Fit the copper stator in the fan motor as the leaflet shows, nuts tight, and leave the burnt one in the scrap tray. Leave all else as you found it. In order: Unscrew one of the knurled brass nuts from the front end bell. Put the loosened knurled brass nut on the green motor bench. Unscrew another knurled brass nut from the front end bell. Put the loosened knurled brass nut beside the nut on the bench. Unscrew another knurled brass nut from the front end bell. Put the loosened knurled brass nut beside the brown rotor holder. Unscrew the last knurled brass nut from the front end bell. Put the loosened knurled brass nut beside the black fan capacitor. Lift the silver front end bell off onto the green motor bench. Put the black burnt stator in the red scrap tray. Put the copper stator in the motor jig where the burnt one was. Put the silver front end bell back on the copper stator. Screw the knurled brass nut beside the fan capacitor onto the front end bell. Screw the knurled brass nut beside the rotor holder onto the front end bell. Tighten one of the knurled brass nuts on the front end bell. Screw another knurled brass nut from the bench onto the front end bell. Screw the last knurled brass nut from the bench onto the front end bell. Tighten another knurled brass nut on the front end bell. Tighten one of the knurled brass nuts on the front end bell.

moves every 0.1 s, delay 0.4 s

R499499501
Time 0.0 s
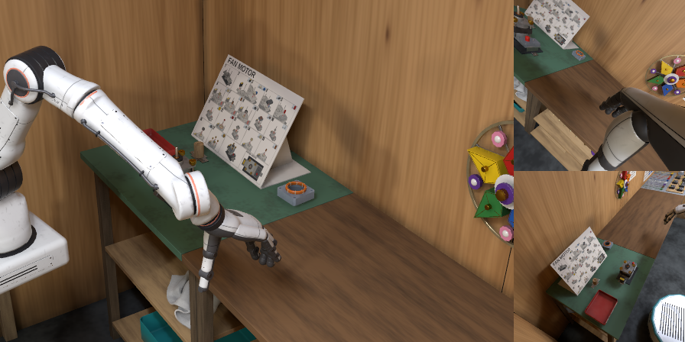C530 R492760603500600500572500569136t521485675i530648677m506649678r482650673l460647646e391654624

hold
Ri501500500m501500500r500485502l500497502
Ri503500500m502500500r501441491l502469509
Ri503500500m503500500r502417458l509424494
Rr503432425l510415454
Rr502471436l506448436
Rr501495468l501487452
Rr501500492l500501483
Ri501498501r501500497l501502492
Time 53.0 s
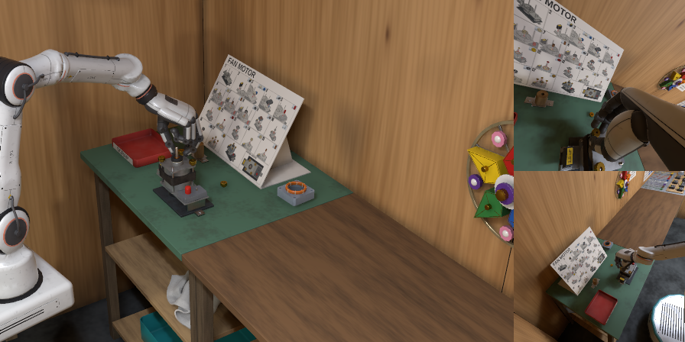C530 R450768759504600500600496506014t522547676i534583678m509583678r486557594l469555584e362677668

Rt500512497i498493498r500500496
R499498499t500513496i498493497m500494497r500500496l501501496
R499496499r500500496l501501497
R499495499r500501496l501501497
R500496499m499494498r500501496l500501497
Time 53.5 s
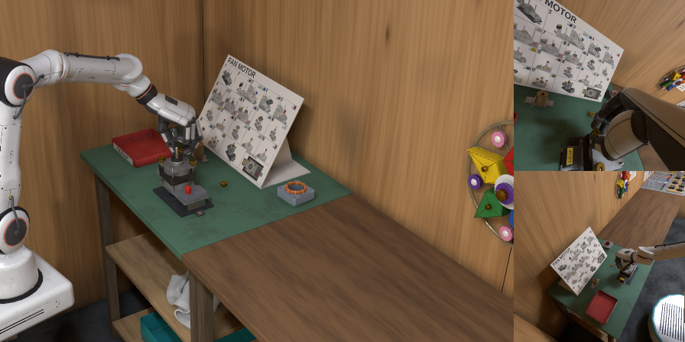C530 R450768759504600500600496506010t522550676i534582678m509581677r486557591l470556581e362677668

hold
Ri499492498r499501496l500501497
hold
R500498499r500501497l500501497
R499494499r500502498
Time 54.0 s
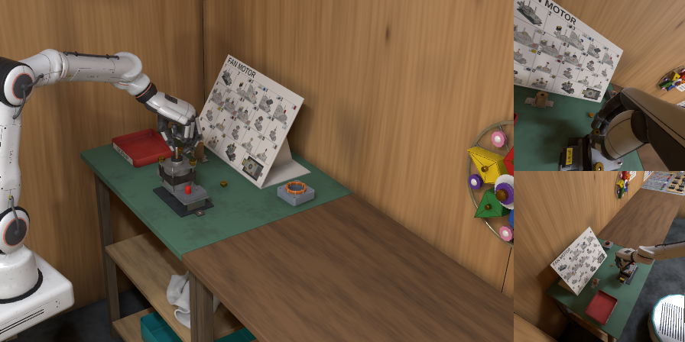C530 R450767759504600500600496506009t522551676i533582677m508580677r486558585l470558576e361677668

R500488500
R503482502
R510484506
R522494516
R532507525
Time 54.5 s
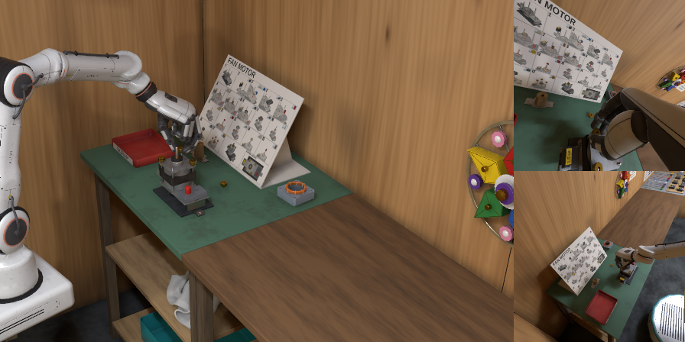C530 R450765759504600500600496506009t522551676i534582678m508580677r486560580l469559572e361677667

R536520528t500514495i498492497r499501499
R532529525t501516495i498491497m500493497
R522540516t501518494i498490496m500492496
R512547509
R504548503
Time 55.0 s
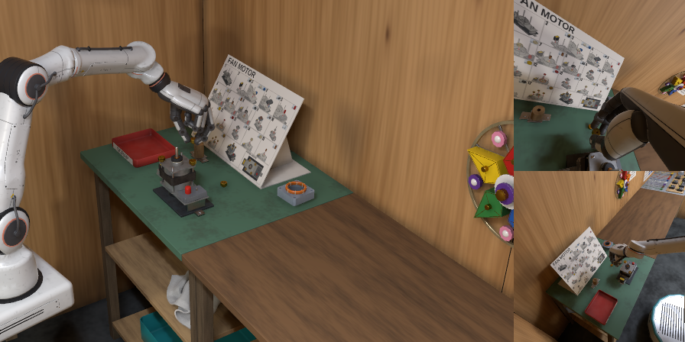C530 R461763767503600499600497506009t522551676i534582678m508580677r486560580l469559572e367680675

R500542500
R499532498
R499522499
R499514499501500500500
R499508499
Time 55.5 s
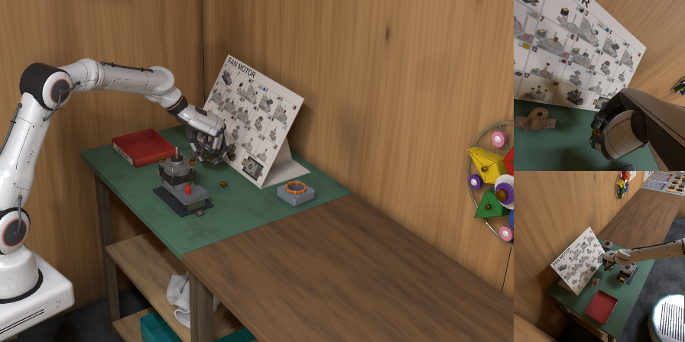C530 R470786774503600499600497506008t522551676i534581677m508580677r485561580l469559572e377688688

R500503498
hold
hold
Rt500516495i498491497m500493497
R499500499t500507498i499496499m500497499
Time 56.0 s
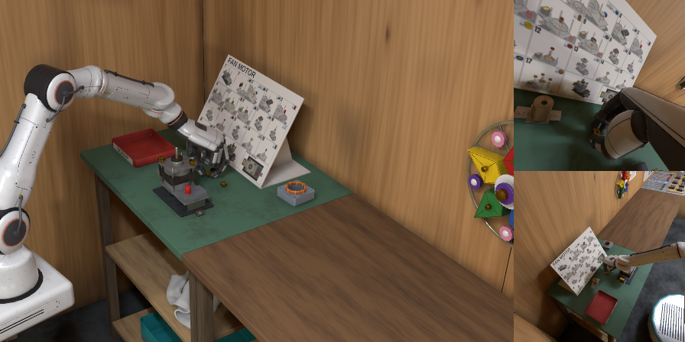C530 R469796774503600500600497506008t522551676i534581677m508580677r485561580l469559572e379691690

Rt500499500i500501500m500501500
R500499499
R500497499t500498500i500501500m500501500
R500494499t500498500i500502500m500502500
R499486500t500496500i500504500m500504500
R499478499t500490500i500511500m500512500r501497504l501498505
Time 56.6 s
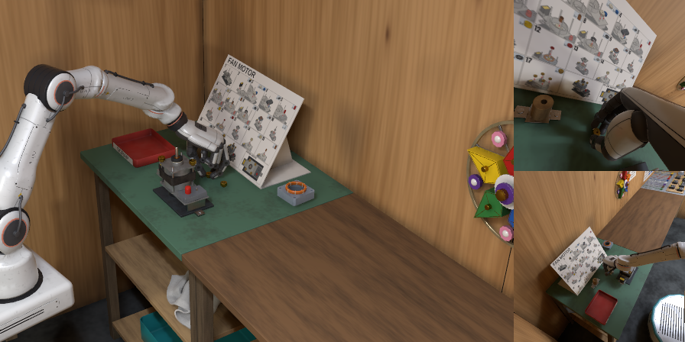C530 R469796774503600500600496506011t522550676i534583678m508582677r485561580l469559572e379691690

R500468499m500511500r500497509l500498504
R500460499r501497509l500497508
R499454496500498500500r500500503l500499505
R497453491500495500500r500500503l501500504
R495458483500490500500t500500501r500500503l501500502
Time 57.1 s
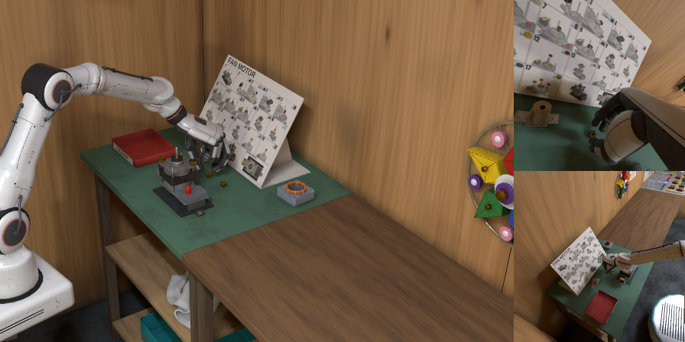C530 R469789774504600500600496506028t522541676i534591678m508590677r486559582l469558575e378689689

R493466476500486500500t500500501r500499504l501500502
R493476472500483500500r500500503l500500502
R492485472500482500500r500500502l500500502
R492491472500483501500
R491492472500483501500l501499501
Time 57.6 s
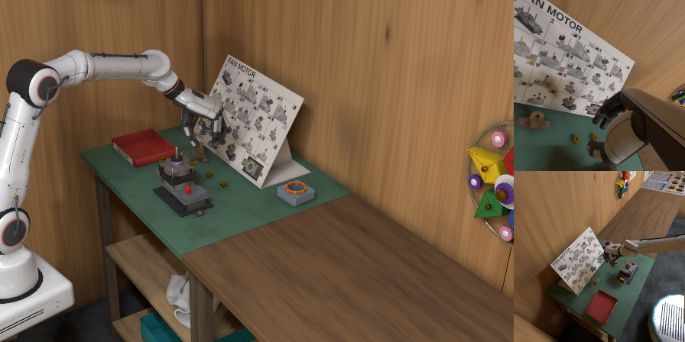C530 R468766769504600501598496517036t521538676i534595678m508595677r486557591l469556582e373683679

R491493472500483500500
R492495472500483500500
R493502475500485501500
R494509479500488501500
R497515488499493501500
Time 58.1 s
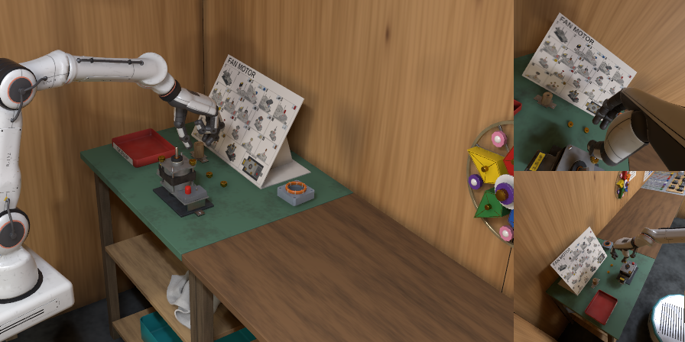C530 R463759755504600502587496549035t521538677i534595678m508595677r486557593l470556584e363676663

R499518495
R500518499
R499514499
R499506500
hold
